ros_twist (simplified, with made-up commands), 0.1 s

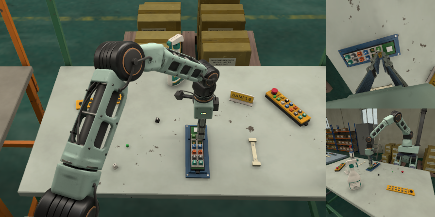R 511 -314 56, 0 0 -100, 100 0 0, 11. Base. Camera -329 -241 1085, 68 5 -73, 4 -100 -3

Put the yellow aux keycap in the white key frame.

twist: {linear: {x: 0.008, y: -0.002, z: -0.022}, angular: {x: 0.00, y: 0.00, z: 0.00}}
gripper: {position: 0.008}
cmd_vel: {linear: {x: 0.000, y: 0.000}, angular: {z: 0.00}}
